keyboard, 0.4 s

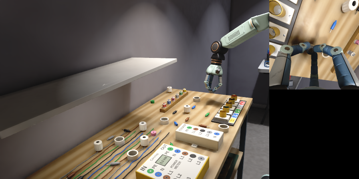R 426 415 1185, -24 96 -15, -76 -9 65, 15, tips 0 -20 146, 5 4 141, -18 11 146. Base. Camera 514, -3 30 95, 100 9 0

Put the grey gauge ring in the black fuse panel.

> d71 f1 s47 i1 q10 j4 x15
